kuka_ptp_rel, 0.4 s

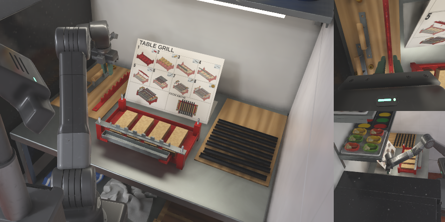R joints -16 55 47 -5 70 31, 761 113 147, 17 -4 -99, -24 -97 0, 21. Torso joints 470. Base. Camera -506 -308 982, 78 8 -62, 15 -99 6

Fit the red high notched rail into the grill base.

PTP_REL {A1 0.08, A2 0.75, A3 -0.08, A4 0.04, A5 -0.71, A6 0.29}
